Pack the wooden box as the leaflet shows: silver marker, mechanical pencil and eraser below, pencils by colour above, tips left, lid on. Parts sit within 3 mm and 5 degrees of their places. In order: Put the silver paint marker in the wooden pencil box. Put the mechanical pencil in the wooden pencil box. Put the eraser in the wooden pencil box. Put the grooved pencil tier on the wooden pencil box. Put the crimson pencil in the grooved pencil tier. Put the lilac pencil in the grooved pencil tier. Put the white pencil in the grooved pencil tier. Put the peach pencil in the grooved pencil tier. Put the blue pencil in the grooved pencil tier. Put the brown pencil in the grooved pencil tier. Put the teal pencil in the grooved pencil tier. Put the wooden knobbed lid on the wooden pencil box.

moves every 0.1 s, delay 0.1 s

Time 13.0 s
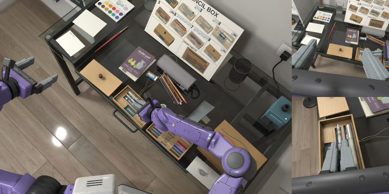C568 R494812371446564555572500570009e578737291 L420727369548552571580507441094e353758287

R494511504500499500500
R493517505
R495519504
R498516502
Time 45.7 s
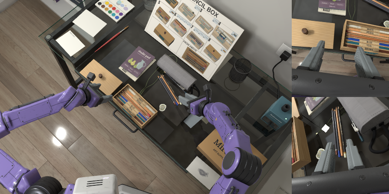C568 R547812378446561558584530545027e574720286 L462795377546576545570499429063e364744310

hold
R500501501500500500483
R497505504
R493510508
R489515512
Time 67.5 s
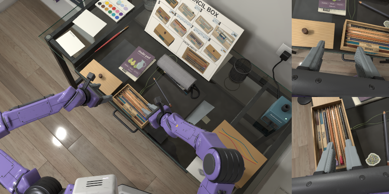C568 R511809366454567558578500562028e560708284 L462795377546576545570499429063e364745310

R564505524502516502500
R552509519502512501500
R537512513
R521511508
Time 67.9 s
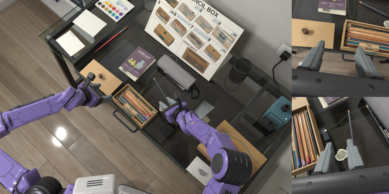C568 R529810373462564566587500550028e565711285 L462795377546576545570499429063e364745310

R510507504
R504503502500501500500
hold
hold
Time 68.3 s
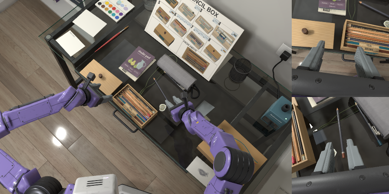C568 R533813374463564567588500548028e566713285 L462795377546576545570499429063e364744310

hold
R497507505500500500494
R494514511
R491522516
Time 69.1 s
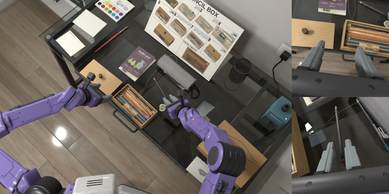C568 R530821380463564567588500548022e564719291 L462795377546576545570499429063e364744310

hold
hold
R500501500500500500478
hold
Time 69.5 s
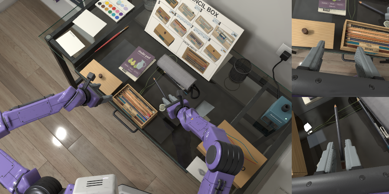C568 R530822380463564567588500548007e563722292 L462795377546576545570499429063e364744310

hold
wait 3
R500491499
R497482498500499500500
R487472490499496499500
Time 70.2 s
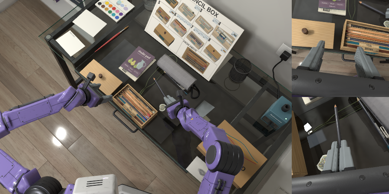C568 R530822380463564567588500548006e563721292 L462795377546576545570499429063e364744310

R473467481498493498500
R460468470497490497500
R450472463496488497500
R445475459495486497500
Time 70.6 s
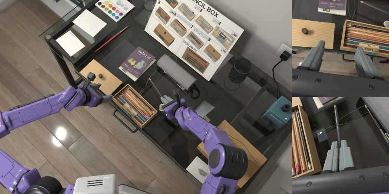C568 R522812375460566564584499554006e562711287 L462795377546576545570499429063e364744310

R443478458495486497500
R445480458495486497500
R447484460495487497500
R457494468496490498500
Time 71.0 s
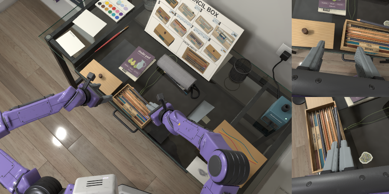C568 R505805362454571554576500565006e562706282 L462795377546576545570499429063e364744310

R469503477
R482508487499497499500
hold
hold
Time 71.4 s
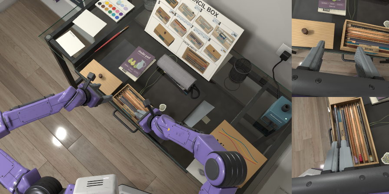C568 R496805355452573549571500570006e554703282 L462795377546576545570499429063e364744310

hold
R501500499
hold
hold
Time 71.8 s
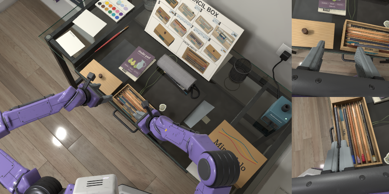C568 R496806355452573549571500570006e553703282 L462795377546576545570500429063e364744310

R497504503
R494508506
R494513506
R496515505
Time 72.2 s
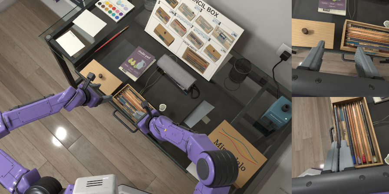C568 R495807356452573549571500570006e551704283 L462795377546576545570500429063e364744310

R498514502
R500510501500500500510
R500506500500500500507
hold
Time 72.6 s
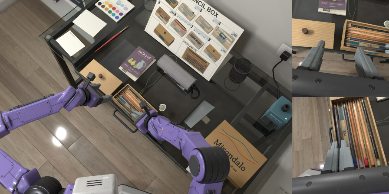C568 R494811357452573549571500570016e547705285 L462795377546576545570499429063e364744310

hold
hold
hold
R503491501
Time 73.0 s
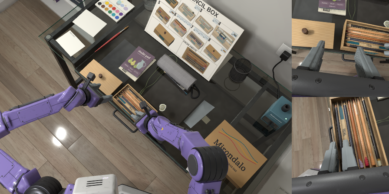C568 R494812356452573549571500570013e547705285 L462795377546576545570499429063e364744310

R507485502500501500503
R522485506501501501500e538501493
R539490511502501502500e549508494
R555498515502501502500e547511495
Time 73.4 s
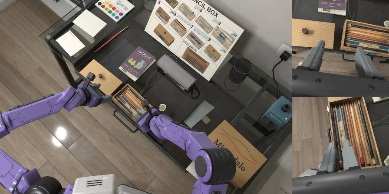C568 R497808357452573549572500570016e552705284 L462795377546576545570499429063e364744310

R564503518503502502504e536509495
R567506518503502502500e524507496
R568507517502502502500e518507497
R568506518502501502500e517509499
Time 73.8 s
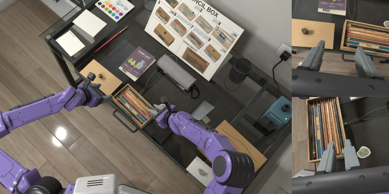C568 R518809364451570553573500568020e565708282 L462795377546576545570499429063e364744310

R569507518502501502505e518512500
R569507518503502502500e519514501
R569507518503502503500
R566506517
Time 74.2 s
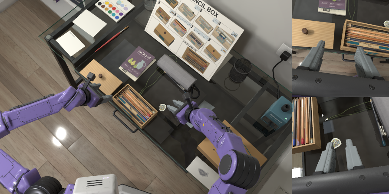C568 R539811369450567555574500567025e571712283 L462795377546576545570499429063e364744310

R562505516502501502503
R551505513502501501500
R539504510502502501500
R524502506
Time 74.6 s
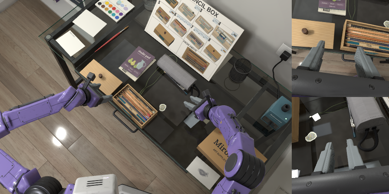C568 R556813374449565557575500566028e576718284 L462795377546576545570499429063e364744310

hold
hold
R501500500500500500500
hold
hold
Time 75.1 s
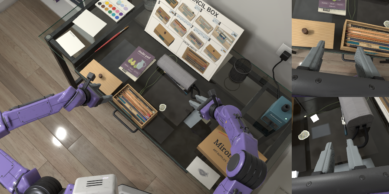C568 R559813375450564558575500566028e577719284 L462795377546576545570499429063e364744310

R494504508500500500485
R487507516
R479512525
R474514529
R475516528500499500500
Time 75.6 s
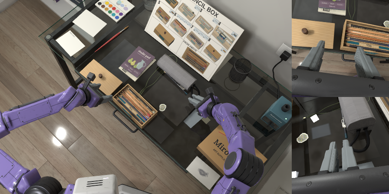C568 R555815379450564558575500566013e574723288 L462795377546576545570500429063e364744310

R479515523
R489511518
R499507514
R506503511
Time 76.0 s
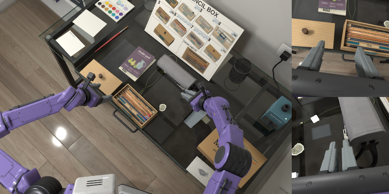C568 R549819387449564557575500567013e570729293 L462795377546576545570499429063e364744310

R509502509
R508504506
R505507504
R502507502
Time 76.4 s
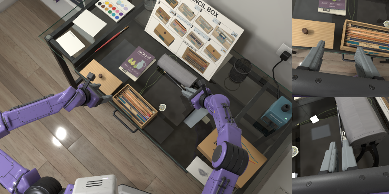C568 R551820389449564557575500567013e570731294 L462795377546576545570500429063e364744310

R500507500
hold
hold
hold
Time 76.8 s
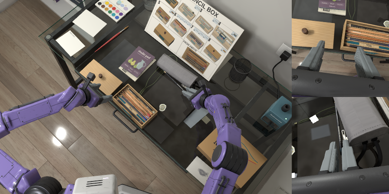C568 R551822389449564557575500567013e570733294 L462795377546576545570499429063e364744310

R500501500500500500487
hold
hold
hold
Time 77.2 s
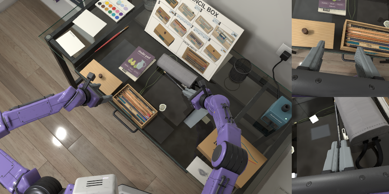C568 R551822389449564557575500567006e570733294 L462795377546576545570499429063e364744310

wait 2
R496496496
R491491492
R485479488e495473493
R480470484
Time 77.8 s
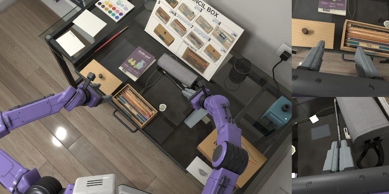C568 R550821388449564557575500566006e570730293 L462795377546576545570499429063e364744310

R469470477499499499500
R458476469
R449482463498498499500
R445485460498498499500
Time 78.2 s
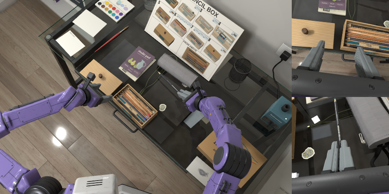C568 R543813383450565557575500566006e568720290 L462795377546576545570499429063e364744310

R444486458498497499500
R444487457498497499500e498476483
R443487457498497499500
R444487458498497499500e507487485
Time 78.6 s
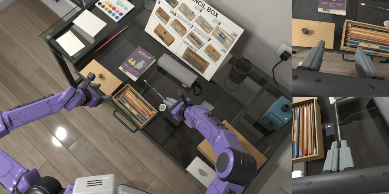C568 R524808369449566555573500568006e568710283 L462795377546576545570499429063e364744310

R446489460e499487489
R450493462498498499500
R460501469499498499500
R472508478
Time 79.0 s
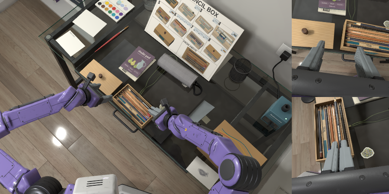C568 R508805357448568553572500570006e564704280 L462795377546576545570500429063e364744310

R484509488
R494507495
hold
hold
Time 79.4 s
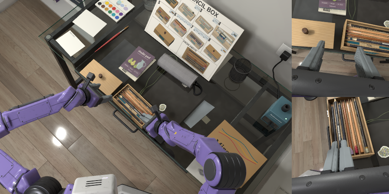C568 R502807353449568552571500570006e556703281 L462795377546576545570499429063e364744310

hold
hold
R497504503
R494508506
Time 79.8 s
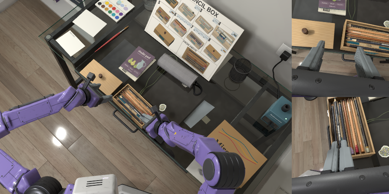C568 R502807352449568552571500570006e556703281 L462795377546576545570499429063e364744310

R494513506
R495515504
R498514502
R499511501500500500510
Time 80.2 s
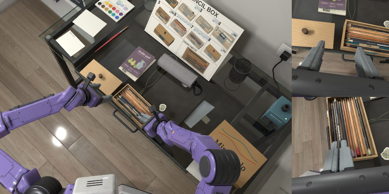C568 R500811354448568552571500570006e553705284 L462795377546576545570499429063e364744310

R500507500500501500507
hold
hold
hold
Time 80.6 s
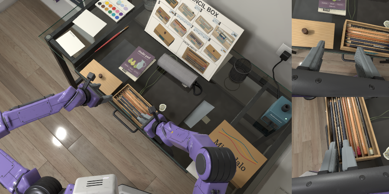C568 R500813354449568552572500570013e552706285 L462795377546576545570499429063e364744310

hold
hold
R499492501499500501500
R495485502497499502495
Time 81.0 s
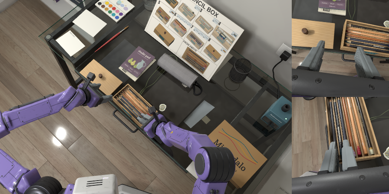C568 R500813354449568552572500570013e552706285 L462795377546576545570499429063e364744310

R490485505493499505500e556522499
R482490507491498508500e587560504
R487495515489500509500e599594505
R492497521488501510500
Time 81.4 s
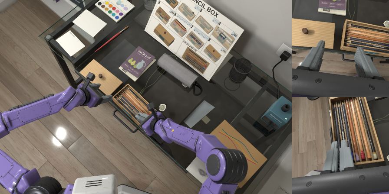C568 R495810355444569546570509571007e572718286 L461795377546576545570499429063e364744310

R496499523487502510493
R495501517488500510500
R492503510490500509500
R494508505
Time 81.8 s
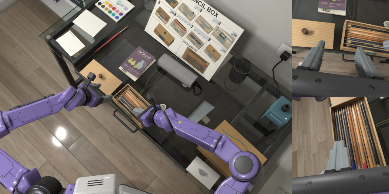C568 R493810361438569538569525568000e584741288 L462795377546576545570499429063e364744310

R497511502
R499512501
R500509500
hold
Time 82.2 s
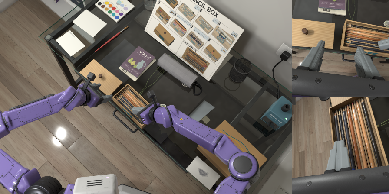C568 R492813362435568535568530567000e584745288 L462795377546576545570499429063e364744310

hold
hold
R501501499
hold
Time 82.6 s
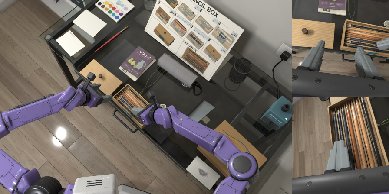C568 R492814362435567535568530567000e584745288 L462795377546576545570499429063e364744310

R502501498
R502501498
R502501498
hold
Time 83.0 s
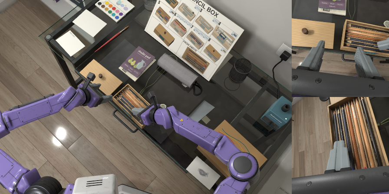C568 R492814362435567536568530567000e584745288 L462795377546576545570499429063e364744310

R501499499
R500494499
R500488499
R500484500
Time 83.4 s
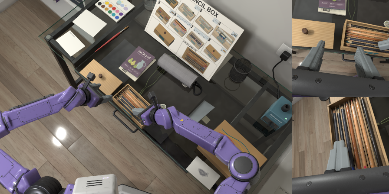C568 R493813361435567535568530567000e585744288 L462795377546576545570499429063e364744310

R500484500
hold
hold
hold
